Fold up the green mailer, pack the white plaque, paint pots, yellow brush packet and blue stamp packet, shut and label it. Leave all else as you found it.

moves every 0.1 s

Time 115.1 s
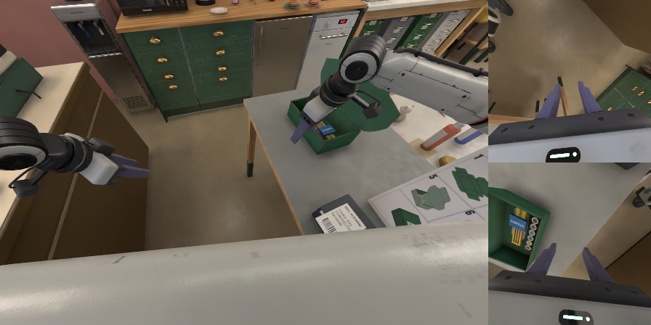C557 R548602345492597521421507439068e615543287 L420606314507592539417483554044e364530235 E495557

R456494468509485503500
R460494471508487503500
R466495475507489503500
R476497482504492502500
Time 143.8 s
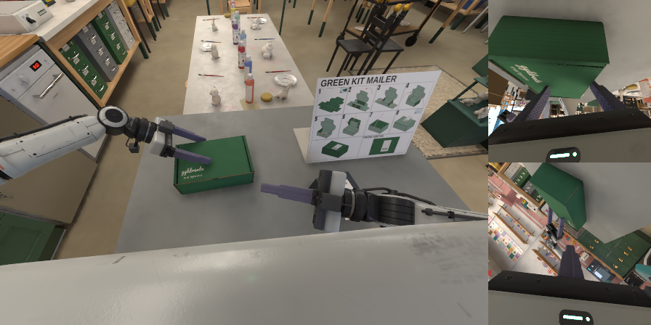C557 R511595294406520529485552416000e636546244 L467615339576564513470517594101e380553266 E495557

R546500488519499498500
R547500489519499498500
R547501489519499498500
R547501489519499498500
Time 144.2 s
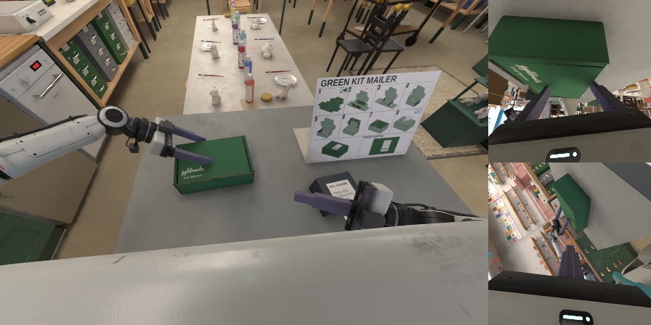C557 R534595288406514532490577437000e637526244 L467615339576564513470517594101e380553266 E495557

R547501489519499498500
R547501488519499498524
R547501488519499498500
R547501488519499498500
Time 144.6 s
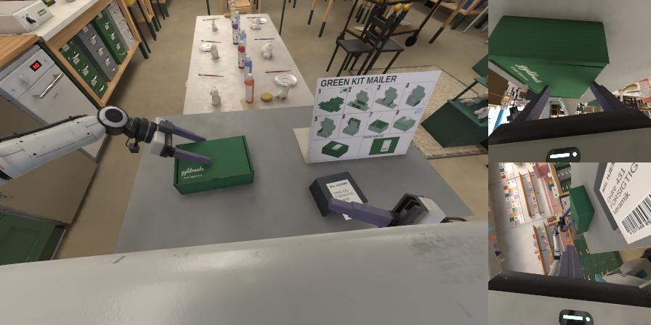C557 R554595282406508534494592461004e636518244 L467615339576564513470517594101e380553266 E495557

R548501488519499497500
R547501488519499497500
R541503490519499498500
R534508491518499498500
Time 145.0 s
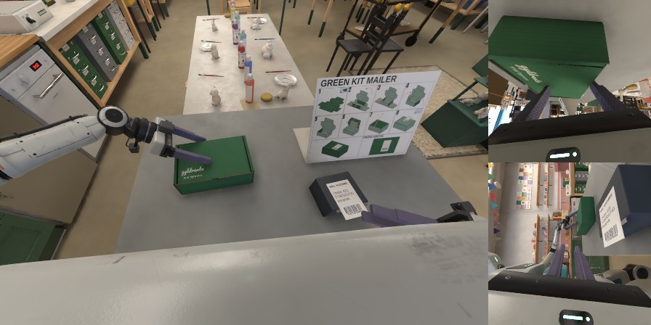C557 R574595277406503534499599489024e636519244 L467615339576564513470517594101e380553266 E495557

R527523493512500499500
R520538495505500500500
R510543497
R503540499
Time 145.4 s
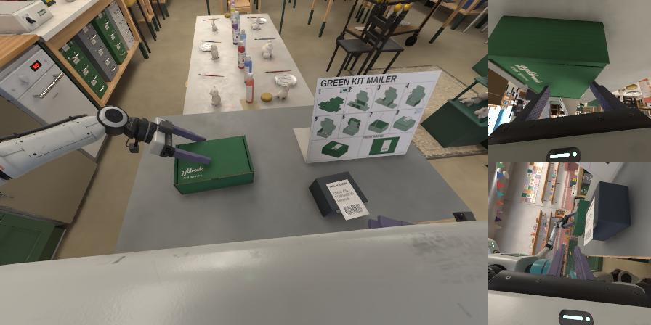C557 R582606275406500534500600500024e637534241 L467615339576564513470517594101e380553266 E495557

R499530501
R499519501
R500509501
hold
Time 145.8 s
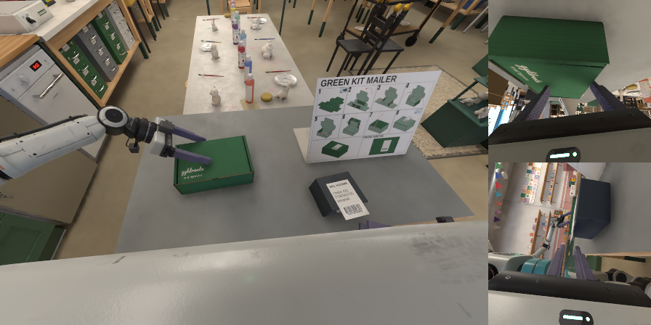C557 R583617275406500534500600500024e637544240 L467615339576564513470517594101e380553266 E495557

hold
hold
R496501506
R493501511
R491501514
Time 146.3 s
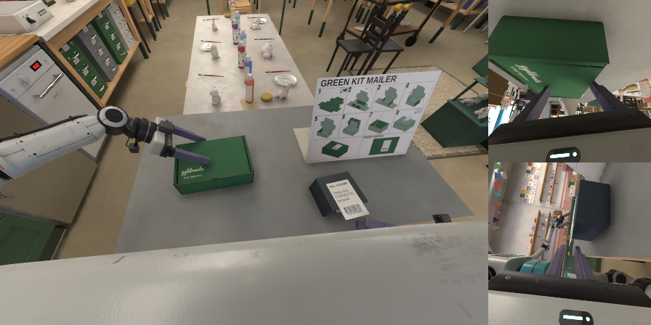C557 R581617277406500534500600500024e637544240 L467615339576564513470517594101e380553266 E495557

R492501513500501500500
R495501508
hold
hold
R500500500500500500476
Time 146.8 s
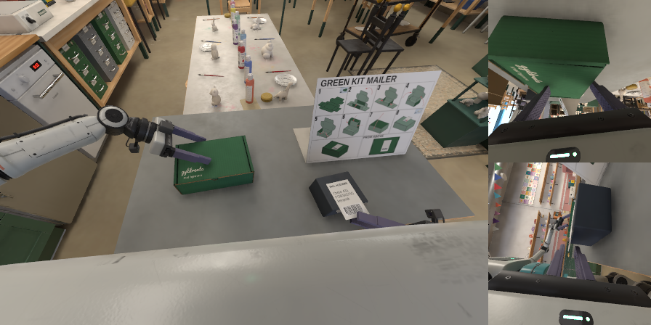C557 R579618281406500535500600500024e636545240 L467615339576564513470517594101e380553266 E495557

hold
hold
R500500501
hold
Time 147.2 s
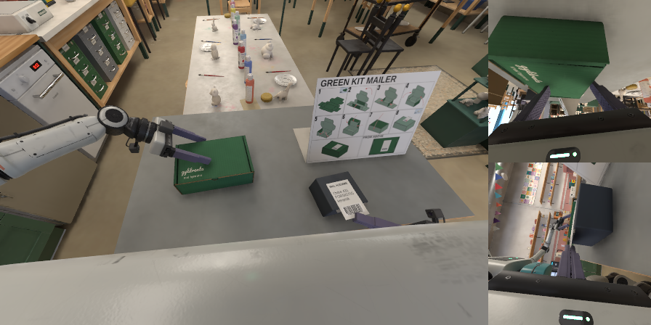C557 R579617281406499534500600500000e637545240 L467615339576564513470517594101e380553267 E495557

hold
R499493500
R498481500
R491465502
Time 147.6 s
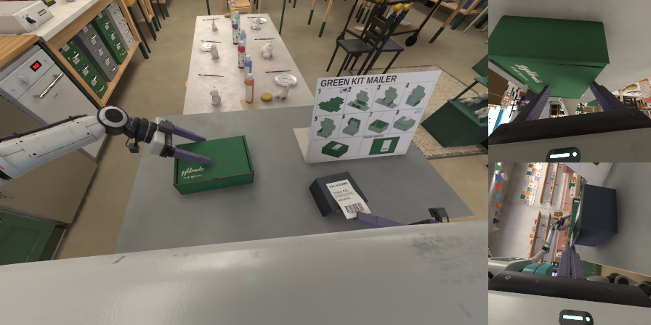C557 R578613281406500535500600500000e637540241 L466615338576564513470517594101e380553266 E495557

R483457505
R471461511499500500500
R461470516499501500500
R454483519499501500500
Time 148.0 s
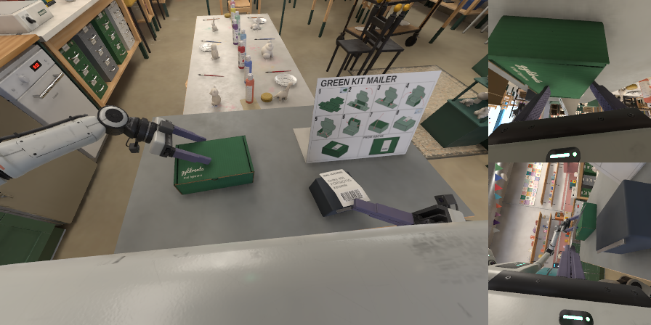C557 R569599284406501535500600499000e637525242 L467615339576564513470517594101e380553266 E495557

R450495519499501500500
R448500520499501500500 L499501499501501501500
R448500520499501500500 L499497500502502501500e498494500
R448500520499501499500 L498491501504503501500
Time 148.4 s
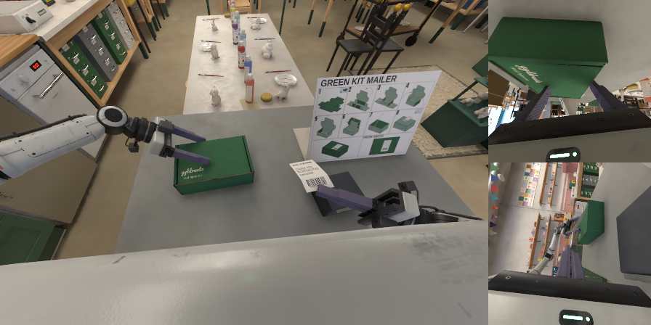C557 R544596294407501536500600497000e637532242 L466615338576564512471516595100e380552266 E495557

R448501519499501499500 L498485502505503501460
R448500520499502499500 L498484502505503501460
R448500520 L500485501505504501460
R448501520498501500500e486549512 L502486501504504501460
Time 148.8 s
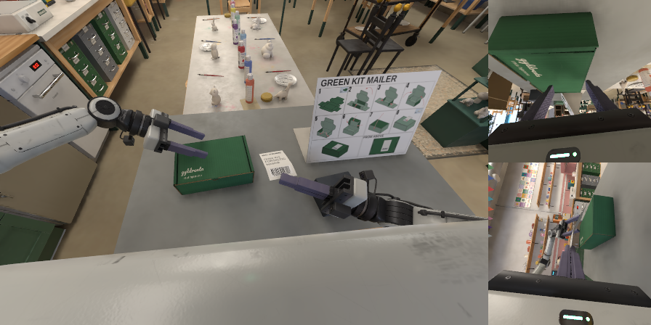C557 R521595302407502538501600496000e635550244 L466608339575564513476508597070e378550266 E495557

R448502521498502500500e480550516 L505486501504504501460
R448506521e474552517 L508487501504504501460
R449512520e468552518 L510490501504503500469
R450516519e463549519 L512495501503502500500
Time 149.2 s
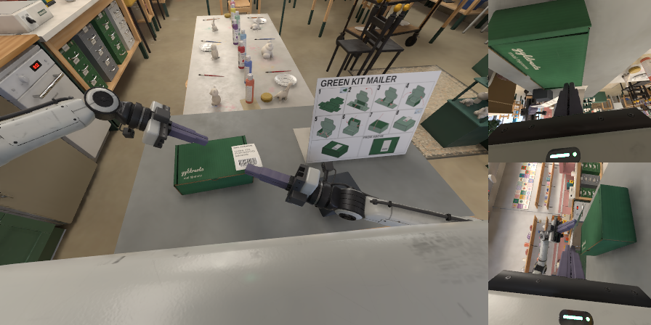C557 R499598310408503539500600494000e624572251 L469603339575564513481502598000e379548267 E495557

R451518519e460543518 L514500501502502500500
R458519516e463534516 L514505501501501500500
R467520513e469525512 L513509501
R480519508 L511508500
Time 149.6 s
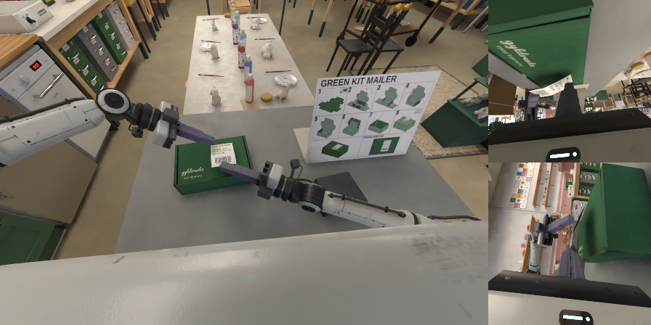C557 R481606317408503539500600494000e609587258 L475605340576564513483500599000e381549270 E495557

R490515504 L508505500
R496509501 L504503500
hold
hold
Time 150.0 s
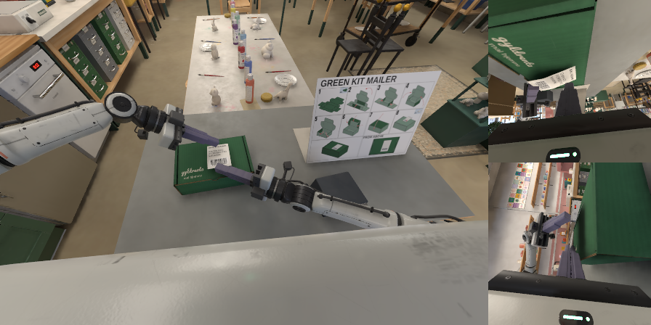C557 R478610317408503539501600494000e606589259 L477606340575564513483500598000e382550271 E495557

hold
R499500502500499499500 L501511499
R498500504 L501521499
R498501503500499500500 L501520499
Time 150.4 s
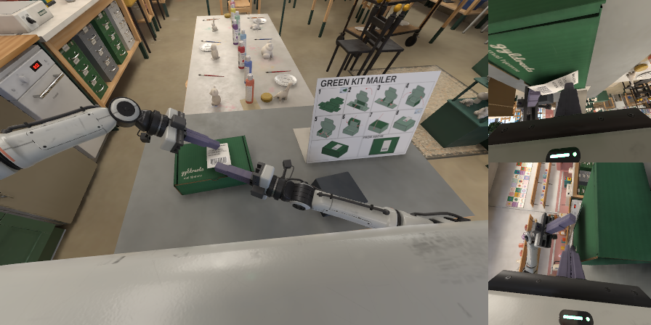C557 R478610318408504538502600494000e605589261 L477611339576564513483500599000e383552271 E495557

R499501500500499500510 L500511500
R500500500500500500508 L499505500
L499505499
R500500500
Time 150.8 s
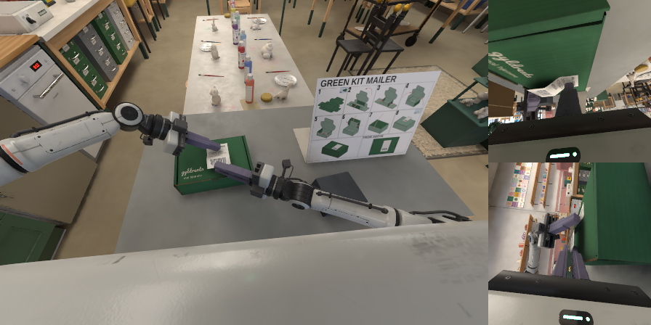C557 R478610319408503538501600494010e605589261 L477613340576563514483500598000e384554271 E495557

R501500498
R506500489
R513500478500500499500
R517501469500501495500
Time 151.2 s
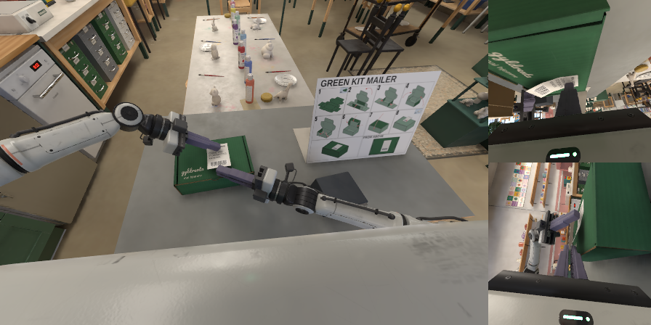C557 R480610314408504538502600494007e608588257 L477613340576563514483500598000e384554271 E495557

R516504468501502491500 L499504499
R509513481501501493500 L499499500
R502521497 L499494502
R497517508 L499495508
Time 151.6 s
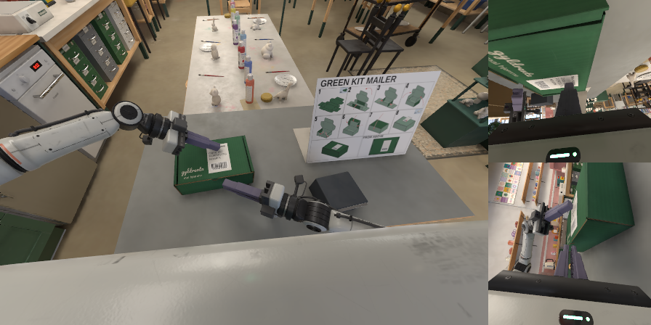C557 R485614305409512540511599495007e612588247 L477612340576564513483500598000e384553271 E495557

R496508511500500500500 L498500511
R497503508 L499506508
R499501503 L499509503e503501503
L500507500
